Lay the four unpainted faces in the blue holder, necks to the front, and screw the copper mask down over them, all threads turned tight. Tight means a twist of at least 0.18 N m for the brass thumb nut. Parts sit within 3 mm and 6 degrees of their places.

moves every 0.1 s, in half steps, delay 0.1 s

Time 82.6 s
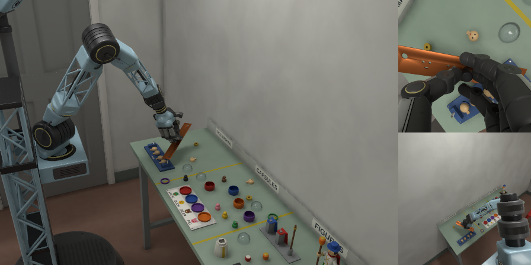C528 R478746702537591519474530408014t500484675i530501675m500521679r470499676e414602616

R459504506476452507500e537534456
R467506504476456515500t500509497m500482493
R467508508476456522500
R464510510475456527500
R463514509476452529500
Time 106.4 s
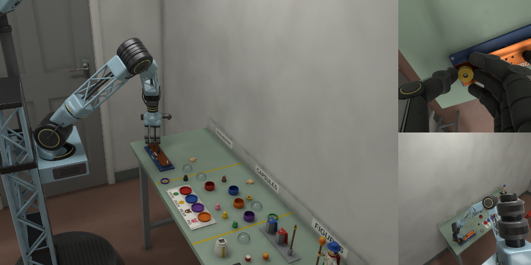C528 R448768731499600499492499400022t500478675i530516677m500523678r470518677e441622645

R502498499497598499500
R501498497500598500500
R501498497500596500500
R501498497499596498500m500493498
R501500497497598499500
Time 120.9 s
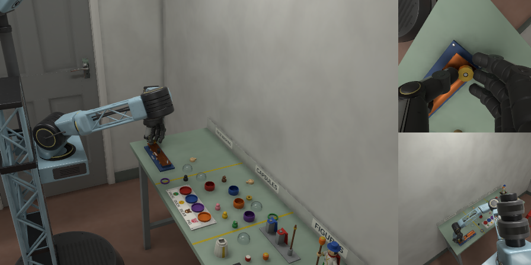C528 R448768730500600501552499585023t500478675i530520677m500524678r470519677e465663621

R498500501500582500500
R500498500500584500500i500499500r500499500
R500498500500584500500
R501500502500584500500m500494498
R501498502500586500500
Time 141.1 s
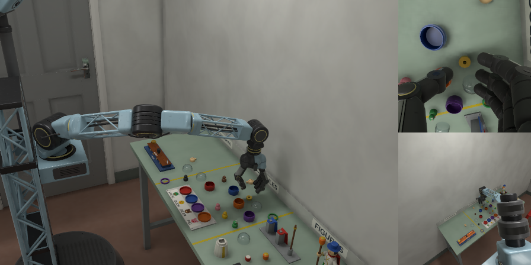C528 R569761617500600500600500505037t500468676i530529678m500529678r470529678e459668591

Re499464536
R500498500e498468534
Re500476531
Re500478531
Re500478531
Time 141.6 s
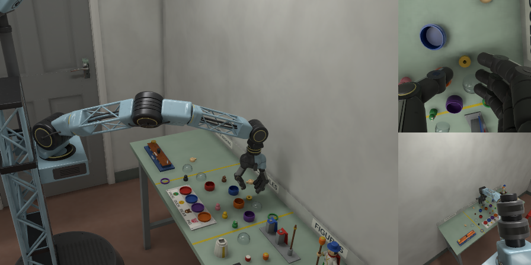C528 R569761617500600500600500505037t500468676i530529678m500529678r470529678e459661599

hold
hold
hold
R500498500499512498500
R500498500499524498500e498504489
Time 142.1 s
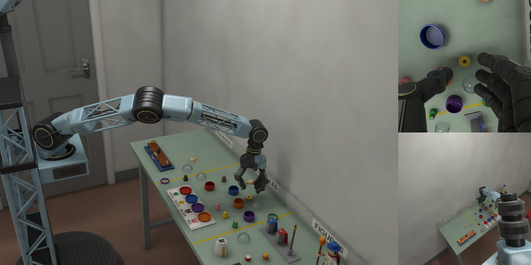C528 R569761617500600500600500505037t500468676i530529678m500529678r470529678e459658603

R500498500500540500500e499516475
R501502497500554500500e500522469
R502500499500562500500e498520473
R500500500500566500500
R502498499499562498500
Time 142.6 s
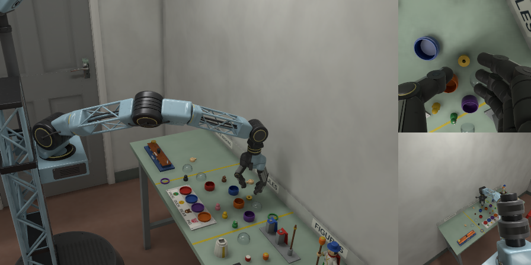C528 R569761617501600499594499465037t500468676i530529678m500529678r470529678e459661597

R502498499499556498500
R500498500500542500500
R501500497500526500500
R500500500500512500500
R498500501500504500500
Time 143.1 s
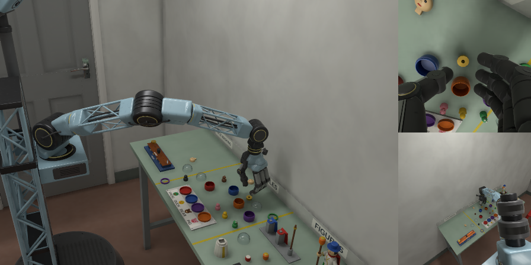C528 R569761617501600499569499428037t500468676i530529678m500529678r470529678e459660599

hold
R500500500
R500502500
R500514500
R500528500
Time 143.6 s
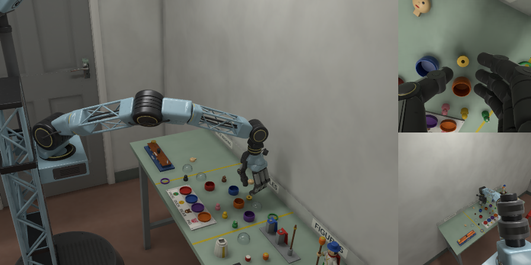C528 R569762617501600499568499427037t500468676i530529678m500529678r470529678e459660599

R499544503
R499550503
R500546500
R500536500
R500524500
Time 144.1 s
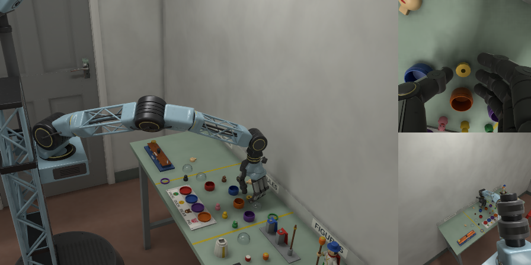C528 R569773617501600499568499427037t500468676i530529678m500529678r470527677e461666598

R500522500r500503501
R500518500503500501500r500504502
R500516500r500506503
Rr500507503
Rr500509503
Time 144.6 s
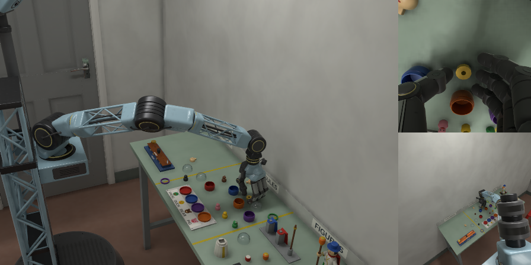C528 R569774617502600498567497426037t500468676i530529678m500529678r470524677e461666599

R502510499
R502498499r500510503
R502480499r500511503
R503454498r500511502
R502436499e490472504
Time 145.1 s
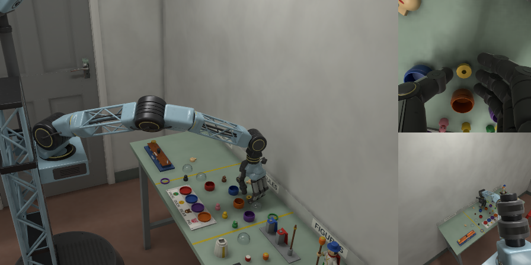C528 R569772617501600499567498426037t500468676i530529678m500529678r470531680e461666598

R500442500r500499499
R498462501r500495499
R502482499r500494499
R500494500r500496499
hold
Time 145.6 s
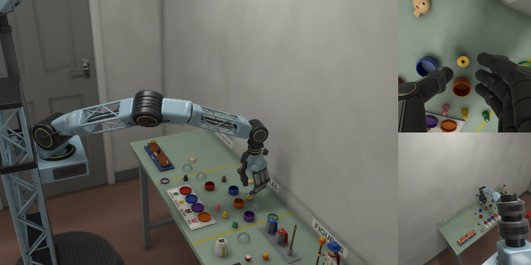C528 R569761617501600500568499426037t500468676i530529678m500529678r470531679e459660599

hold
R500514500
R500530500
R500546500
R500550500
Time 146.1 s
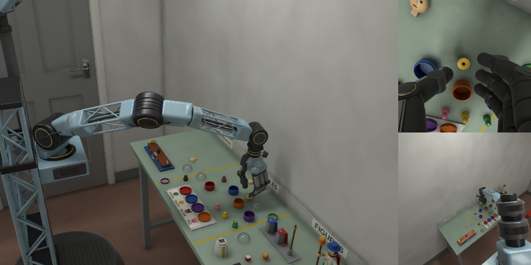C528 R569765617501600500568499426037t500468676i530529678m500529678r470529678e459662599

R500546500
R500536500
R500524500
R500522500500500500500
R500520500r500504501
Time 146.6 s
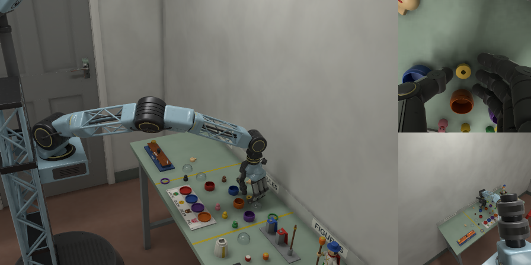C528 R569774617501600499567498426037t500468676i530529678m500529678r470525677e461667598

Rr500506502
Rr500507503
R502514499504498502500r500508503
Rr500509503
Rr500510503
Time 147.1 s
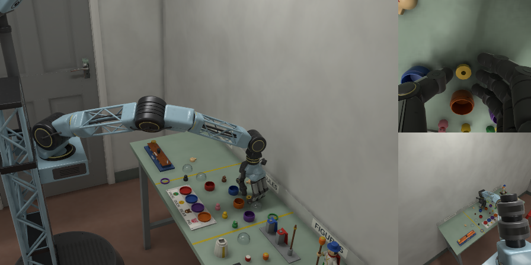C528 R569774617501600497567497426037t500468676i530529678m500529678r470524677e461666599

R502510499r500511503
R502498499r500512503
R503480498r500512502
R503454498r500512502e493480500
R503436498e490470504
R500442500r500499499
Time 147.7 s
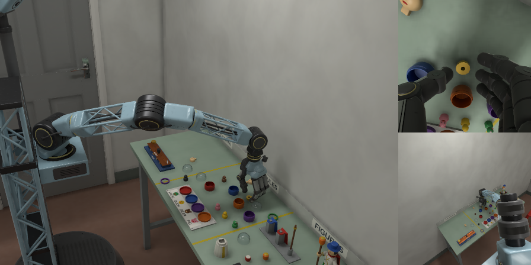C528 R569768617501600499567498426037t500468676i530529678m500529678r470536680e461664599

R499464498r500494499
R500482500r500493498
Rr500495499
hold
hold
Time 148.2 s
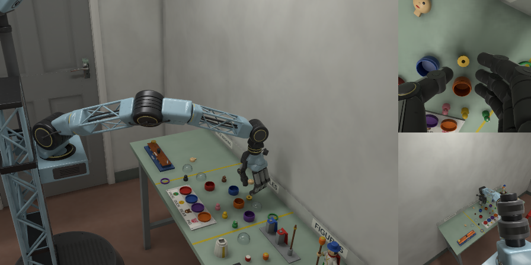C528 R569761617500600499568499426037t500468676i530529678m500529678r470530678e459660599

R500514500
R500530500
R500546500
R500550500
R498546501
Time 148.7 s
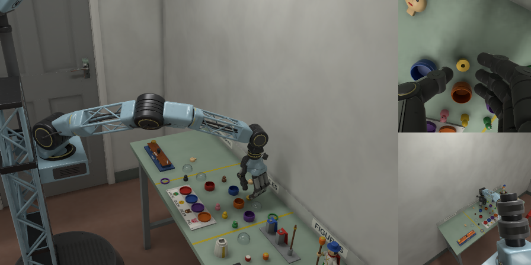C528 R569768617500600499568499426037t500468676i530529678m500529678r470530678e460663599

R498536501
R499524498
R500522500
R502520499r500504501
R500518500503500501500r500506502
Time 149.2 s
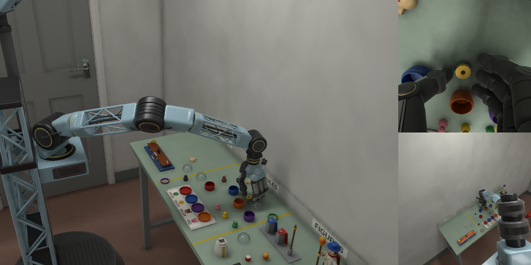C528 R569774617501600498567498426037t500468676i530529678m500529678r470524677e461667599

R500516500r500507503
Rr500508503
R502510499r500509503
R502494499r500510503
R502472499506502501500t500501500e493488497
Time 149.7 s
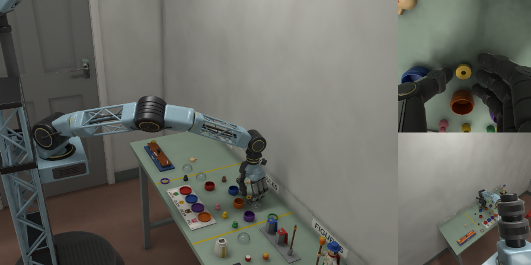C528 R569774617501600497567497426037t500468676i530529678m500529678r470525678e461666599

R502450499504520495500r500510502e485464498
R499438498503542486500r500503500e472438493
R497452499504556476500r500497499e457418491
R494470499507560465500r500495499e452406494
R493482500509560461500r500495499e448406504
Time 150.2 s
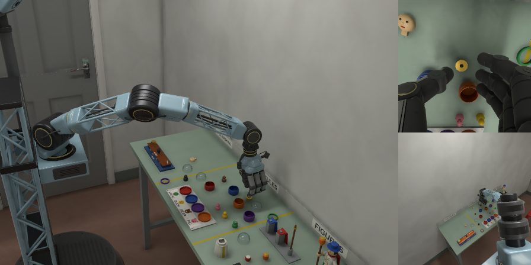C528 R569763617514599498539493408037t500469676i530529678m500529678r470533679e456654598

R493484500513558459500r500497499e451410520
R496488500516558462500
R496488500521560466500
R497488499527564474500
R497490499532568483500
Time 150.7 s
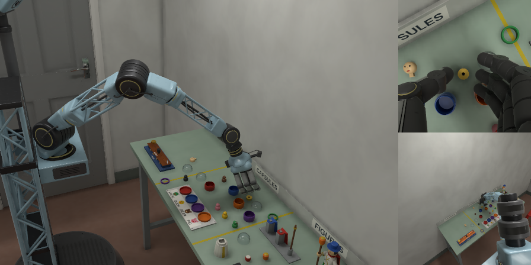C528 R568759617544589496482505402036t500469676i530529678m500529678r470529678e445632605

R500492500535568492500e497482544
R500492500536568497500e500488538
R500492500536568497500e500490535
R500494500536568497500
R501496502536568497500
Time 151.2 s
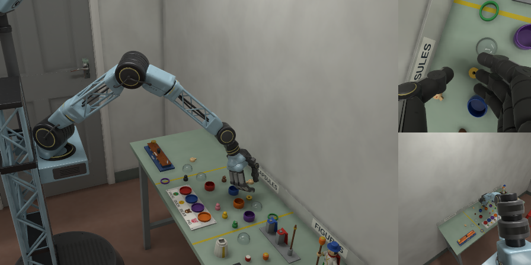C528 R568757617548588496430536438036t500469676i530529678m500529678r470529678e443627615

R500496500536570497500
R498496501537568496500
R498496501537568496500
R499498498536568497500
R501500502536568497500
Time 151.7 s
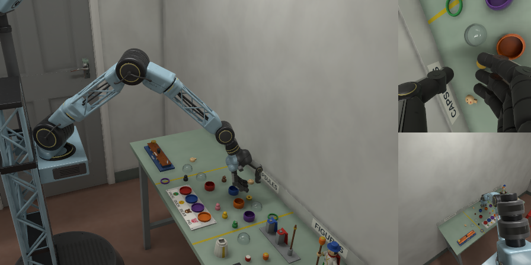C528 R568756617548588496413548507036t500469676i530529678m500529678r470529678e443626621

R501502502537568496500
R499502498538568498500
R500502500536568501500
R501500502535568507500
R502502503532566518500
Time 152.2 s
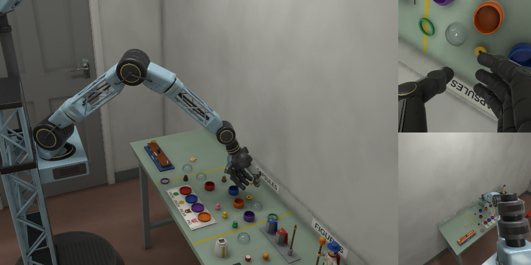C528 R568757617546589496440535572036t500469676i530529678m500529678r470529678e443626621

R503502498530564531500
R506506499526562538500
R507506500521562541500
R505508504515562540500e552588478
R504512502512560535500e549592472
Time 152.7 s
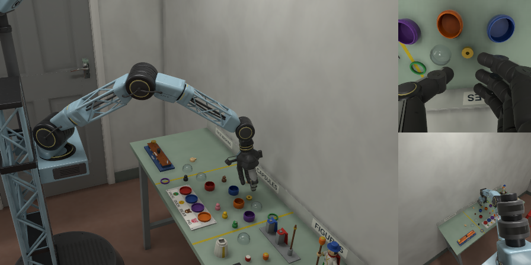C528 R569758617516599499488503599036t500469676i530529678m500529678r470529678e452638616

R503516498507552524500e535574474
R501518497503538512500e521548480
R498512501500522504500e511524487
hold
R500502500
